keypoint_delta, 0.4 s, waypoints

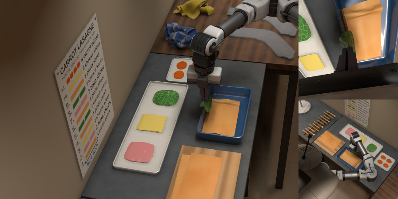R 100 1081 1274, 1 100 2, 96 0 -27, 3. Base. Camera 1980, -6 64 76, 100 9 0

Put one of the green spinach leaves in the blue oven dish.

R565521438496500501505500498
